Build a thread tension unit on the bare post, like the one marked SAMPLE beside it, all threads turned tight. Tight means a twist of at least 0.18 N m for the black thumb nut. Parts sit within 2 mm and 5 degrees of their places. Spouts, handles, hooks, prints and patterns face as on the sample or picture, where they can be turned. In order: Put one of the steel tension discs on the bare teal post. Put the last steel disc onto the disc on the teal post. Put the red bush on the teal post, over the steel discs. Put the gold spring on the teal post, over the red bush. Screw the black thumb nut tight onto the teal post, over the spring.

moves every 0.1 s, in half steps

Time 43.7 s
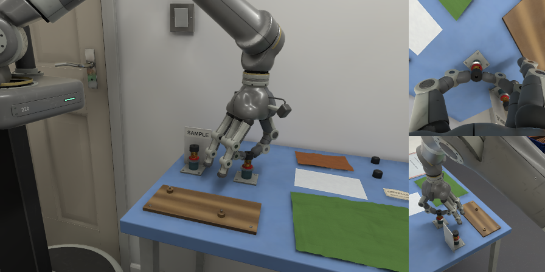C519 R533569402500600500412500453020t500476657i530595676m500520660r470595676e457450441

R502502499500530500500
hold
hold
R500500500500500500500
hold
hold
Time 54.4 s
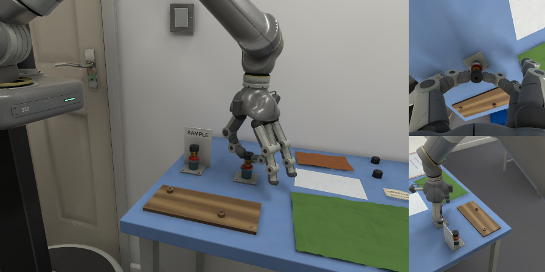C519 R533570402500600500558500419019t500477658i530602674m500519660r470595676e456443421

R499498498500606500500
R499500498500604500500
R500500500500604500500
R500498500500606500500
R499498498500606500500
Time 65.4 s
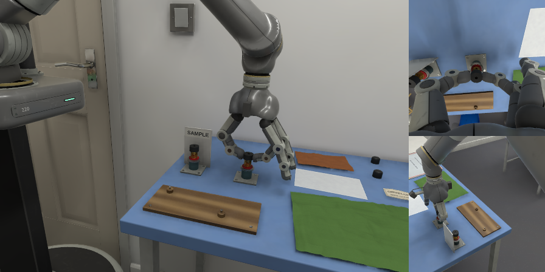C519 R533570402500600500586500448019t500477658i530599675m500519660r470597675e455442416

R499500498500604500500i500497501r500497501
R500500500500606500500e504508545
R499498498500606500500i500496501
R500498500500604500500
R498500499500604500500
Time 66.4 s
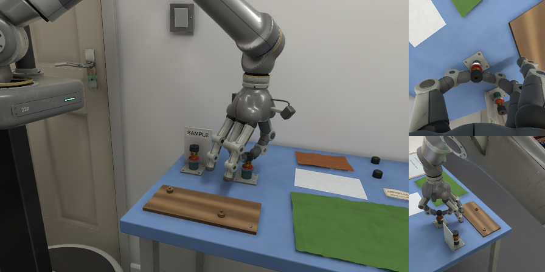C519 R533570402500600501418500443020t500477658i530594676m500519660r470594676e457449438

R500498500498558501500
R500500500498530501500
hold
hold
R499498498500494500500t500504498m500493497
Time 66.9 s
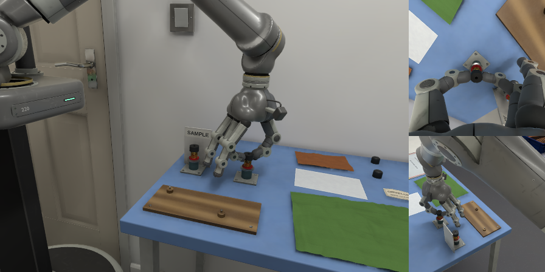C519 R533570402500600500408500460020t500477658i530594676m500519660r470594676e458451441

R500498500500486500500t500501499m500498499
R500498500500468500500t500499500m500501500
R499500498500448500500t500498500m500502500
R499500498500426500500t500497500m500503500
R499500498502408499500t500497500m500503500
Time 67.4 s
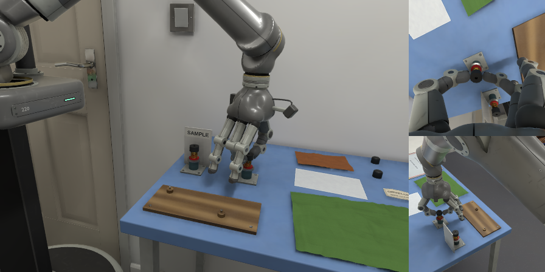C519 R533570402500600500438500422025t500474658i530594676m500522660r470594676e457448437

R500500500502400499500t500497500i500502499m500503500r500502499
R500500500500398500500t500498500i500506498r500506497
R500498500500398500500t500499500i500514493r500515492
R500498500500398500500i500517491r500517491
R502498499500398500500t500501500i500516490r500516490
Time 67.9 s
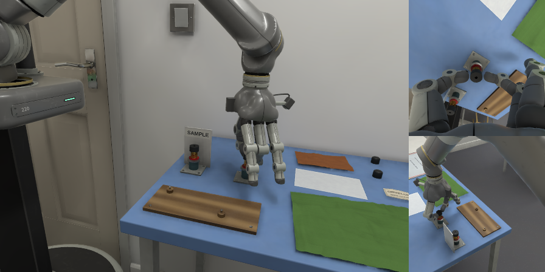C519 R533570402500600500531500405029t500472658i530610668m500525660r470610668e456443425

R500500500500400500500i500515489r500514490
R500500500500400500500i500512491r500512491
R500500500500402500500t500504500i500509493m500496500r500509493
R501500502501420502500t500505500m500495500
R501500502501446502500m500495500
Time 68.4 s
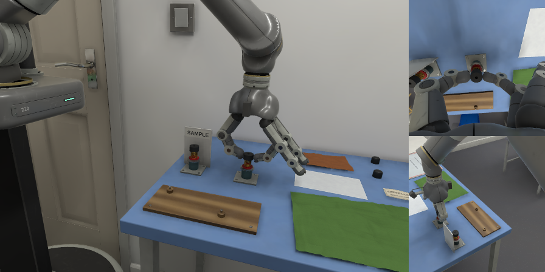C519 R533570402500600500592500462022t500476658i530625657m500521660r470623658e455442416

R500500500500480500500t500499500m500495500
R499500498500510500500t500500499i500499501m500497498r500501499
R499500498500538500500t500503498i500496504m500494496r500497502e502504520
R500502500500560500500t500505497i500491507m500492495r500493506
R498500501500580500500t500505498i500491507r500491507
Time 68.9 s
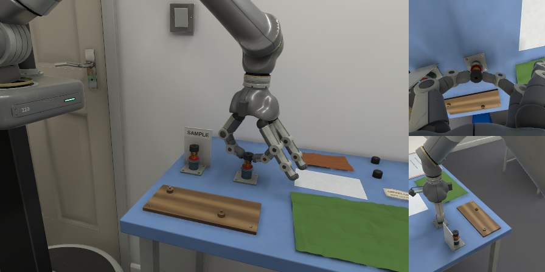C519 R533570402500600500578500437020t500476657i530618662m500519659r470616664e455442418

R498498499500592500500t500506498i500492506m500491497r500493505
R498498501500598500500i500492506r500494504
R498498501499600498500i500492505r500494504
R498500501499598498500i500492505m500491496r500493504
R498500501500598500500i500492505r500494504
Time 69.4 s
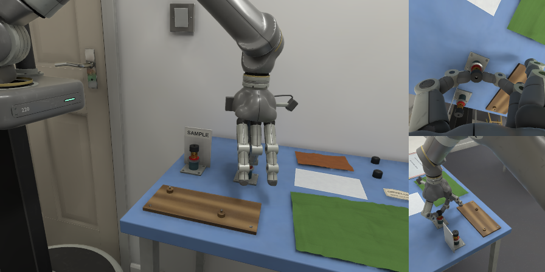C519 R533570402500600500494500400019t500477657i530607670m500519660r470606671e456444428

R498500501500598500500i500492505r500495503
R498500501500598500500i500492504r500495502
R498500501500598500500i500496502r500498501
R500500500500596500500i500497501r500497501
R500500500500578500500i500497501r500496502
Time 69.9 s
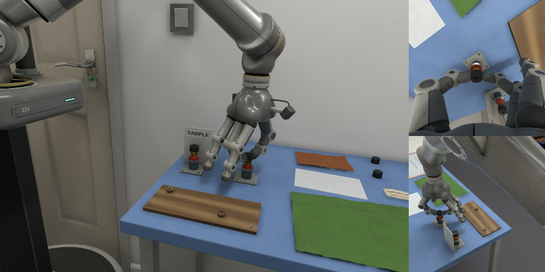C519 R533570402500600500417500444019t500476657i530598675m500519660r470600674e457449438

R500498500500556500500
R500498500499530498500
Ri500498501r500497501
R500498500500500500500
R500500500
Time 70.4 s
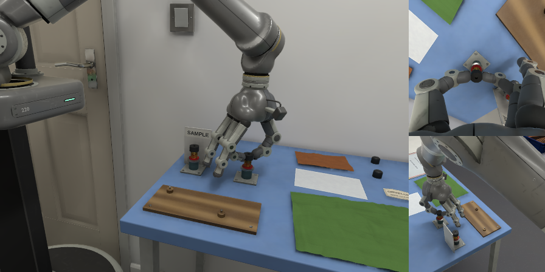C519 R533570402500600500408500461020t500476657i530594676m500519660r470595676e457450441

Rt500504498m500493497
R500498500500498500500t500501499i500501500m500497499
R500500500500494500500t500499500m500501500r500501500
R500500500500484500500t500498500m500502500
R500500500500470500500t500497500m500503500
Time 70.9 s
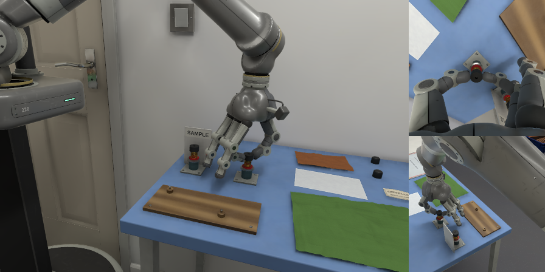C519 R533570402500600500412500452023t500475657i530595676m500521660r470596676e457450440

R500500500500450500500t500496500m500503500
R499500498500434500500t500497500
R499498498500426500500t500499500i500509495m500502499r500509495
R500498500500428500500t500506501i500529480m500495500r500529481
R500500500500442500500i500528481m500495500
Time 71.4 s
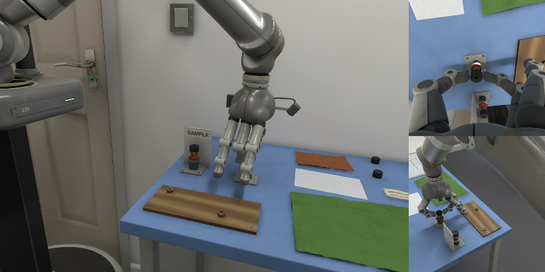C519 R533570402500600500457500410024t500474658i530612666m500522660r470614666e457446433

R500500500500458500500
R500500500500478500500t500502499i500506495m500496498r500505495
Rt500508495i500496503m500485492r500497502
R499500498500508500500t500514491i500493506m500476485r500493506
R500500500500522500500t500516490i500492506m500474483r500492506
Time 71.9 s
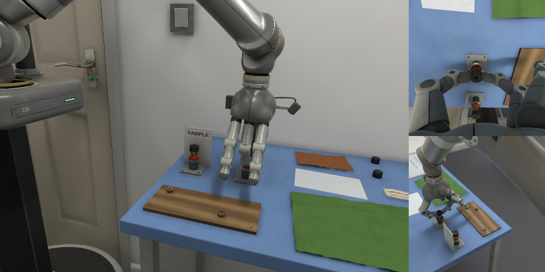C519 R533570402500600500466500406019t500477657i530619661m500519659r470620661e456446431

R500498500500540500500t500517491i500492506m500474484r500492506
R500498500500552500500i500492506m500474485r500492506
R500498500500546500500i500492505r500492505
R500498500500534500500i500492505r500492505
R499498498500518500500i500492505r500492505
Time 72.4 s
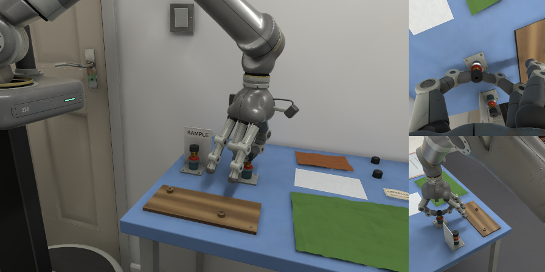C519 R533570402500600500434500425018t500478657i530607670m500519659r470607670e457448436

Ri500492505r500492505
Ri500492505r500492505
Ri500493504r500493504
R500498500500504500500
R500498500502514499500
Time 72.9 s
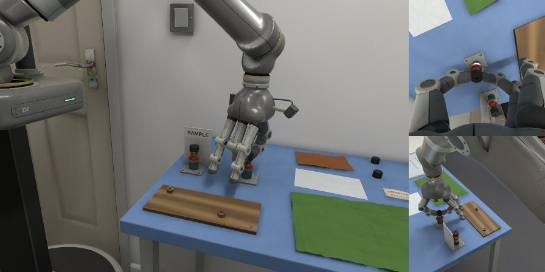C519 R533570402500600500432500427018t500478657i530597676m500519659r470597676e457448436

R500498500502526499500
R498498501500540500500
R498498501500550500500
R500498500500546500500
R499498498500534500500
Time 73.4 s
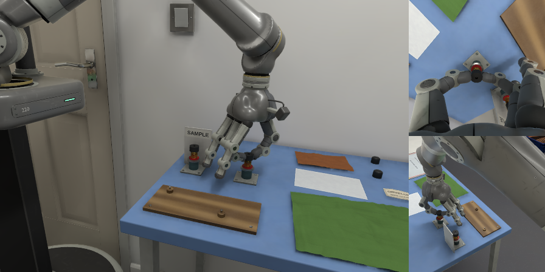C519 R533570402500600500410500456018t500478657i530597676m500519659r470597676e457450440

R499498498500518500500
hold
hold
Rt500512493m500480489
R498494501t500504498m500492497
R498488501t500499500m500500501
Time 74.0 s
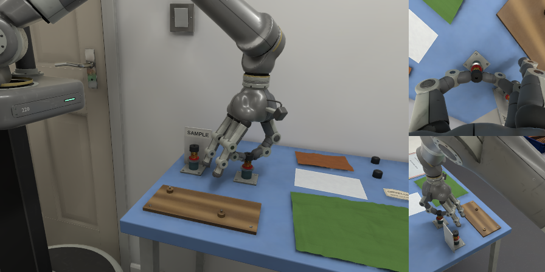C519 R533570402500600500408500460018t500477657i530597676m500519660r470597676e457450441

R500480500t500498500m500502500
R500468500t500498499m500503499
R498456501t500496499m500503498
R496446499t500489500i500513492m500512500r500513492e479476508
R490436501i500520488r500520488e473472508
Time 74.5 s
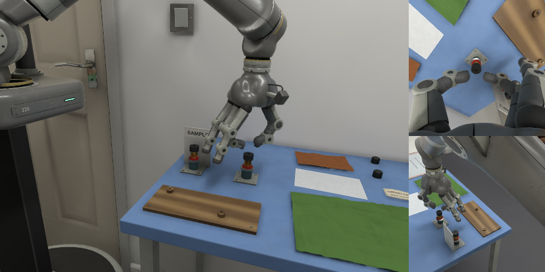C519 R533560402500600500408500461029t500472657i530599675m500524659r470599675e454446441

R480434504t500492501i500520487r500520487e466464503
R471436502i500515489m500504500r500514489e459460501
R468448503i500506495r500506495e461462501
R468462505
R474474503i500505496
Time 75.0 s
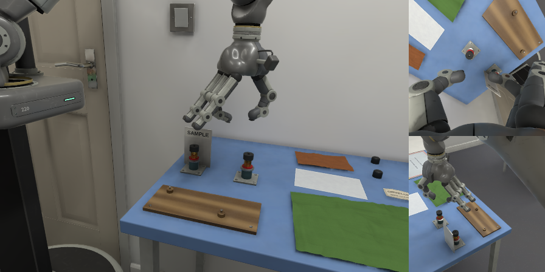C519 R525545403500600500408501461046t500464658i530619662m500533660r470618663e443436442

R482484501i500505496r500505496
R492494500i500504496r500505496
Rr500504496
Ri500503497
R500500500r500503497
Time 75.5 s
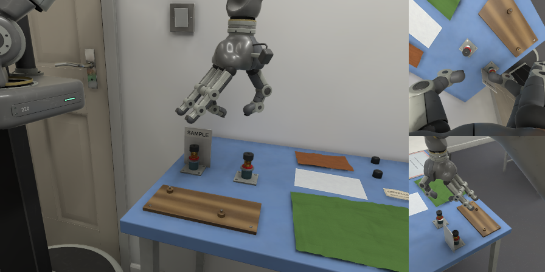C519 R523543403500600500408500461046t500464658i530621660m500533660r470621660e441434442

hold
hold
Ri500504496
hold
hold
hold
Ri500503498
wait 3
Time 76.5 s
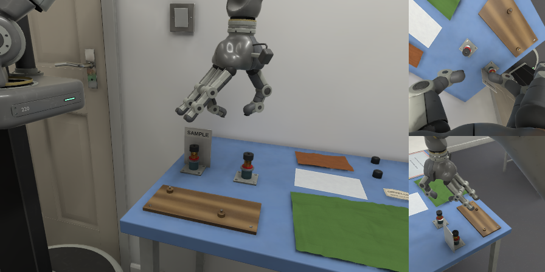C519 R523543403500600500408500461046t500464658i530624657m500533660r470622659e441434442

hold
hold
hold
hold
hold
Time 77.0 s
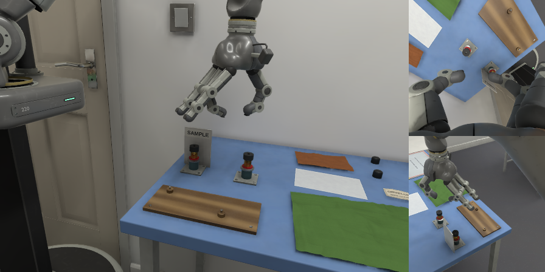C519 R523543403500600500408500461046t500464658i530624657m500533660r470622659e441434442

done
